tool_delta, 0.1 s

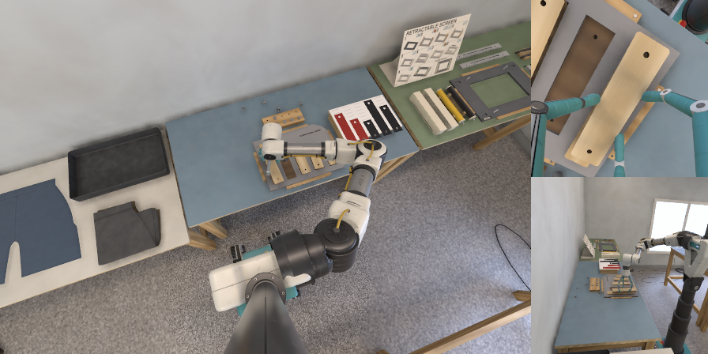R 21 1082 484, -1 100 0, -94 -1 -35, 69, tips 0 -37 200, 38 20 199, -37 21 200. Base. Camera 1136, 0 93 36, 100 0 0

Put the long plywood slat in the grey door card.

R492437501501500502485t500512498i497493499m505491499 B500500500
